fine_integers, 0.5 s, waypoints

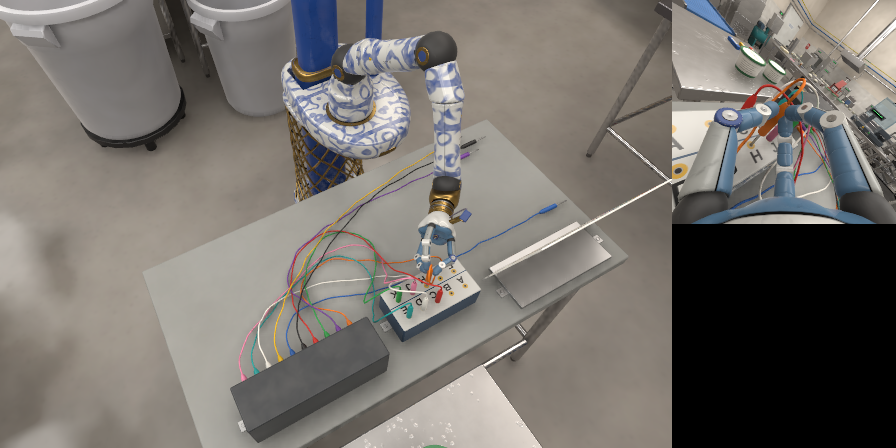R 693 -149 1029, 71 -71 0, -70 -70 13, 6, tips 0 -15 146, 7 6 143, -6 5 143. Base. Camera 1080 -560 2007, -51 24 -83, 47 88 -4
69280,-14921,102928,17617,-5986,16753,555,0,-1517,14586,692,565,14349,-628,531,14328,0,0,0

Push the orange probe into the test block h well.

69199,-14906,100790,19719,-6691,15124,2143,0,1783,12153,-911,-1803,12455,672,-1672,12727,-1,16,-5
